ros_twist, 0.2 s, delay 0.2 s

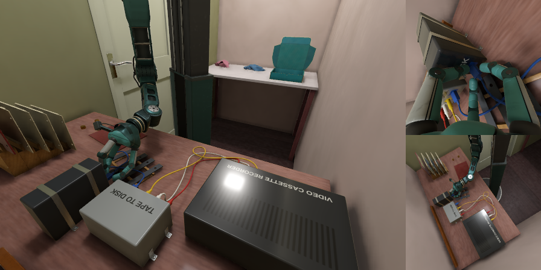R 308 280 54, 64 42 -64, -53 -37 -77, 26, tips 0 -18 151, 20 12 152, -20 12 153. Base. Camera 281 776 438, -45 -73 -52, -86 52 1

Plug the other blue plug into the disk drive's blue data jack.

twist: {linear: {x: -0.058, y: -0.035, z: 0.075}, angular: {x: -0.09, y: 0.18, z: 0.10}}
gripper: {position: 0.042}
thumb: {thumb_x: 0.000, thumb_y: -0.034, thumb_z: -0.002}
index: {index_x: 0.021, index_y: 0.011, index_z: -0.001}
middle: {middle_x: -0.022, middle_y: 0.010, middle_z: 0.000}
cmd_vel: {linear: {x: 0.000, y: 0.000}, angular: {z: 0.00}}
